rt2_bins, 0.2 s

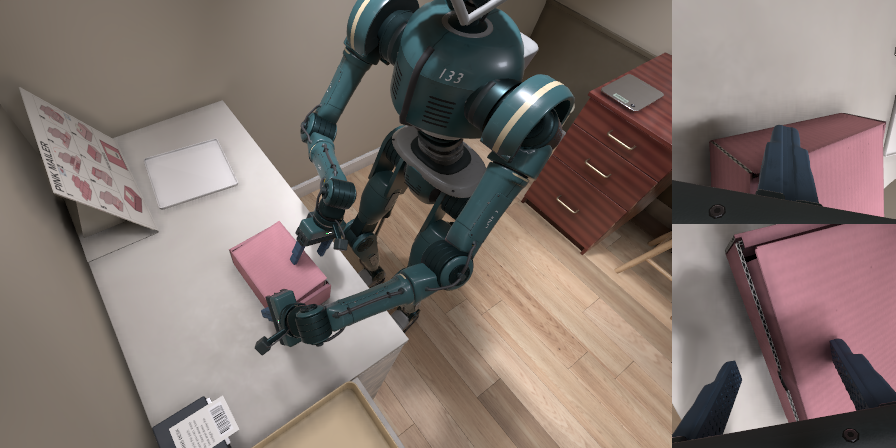R 432 21 89, 38 -3 -92, 92 -4 38, 76. L 594 87 73, 16 -65 -74, -18 -76 63, 0. Base. Camera 737 460 977, -39 -44 -81, -79 61 5

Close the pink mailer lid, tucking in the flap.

0 127 128 127 129 132 127 79 128 128 128 128 128 128 255 128 128 128
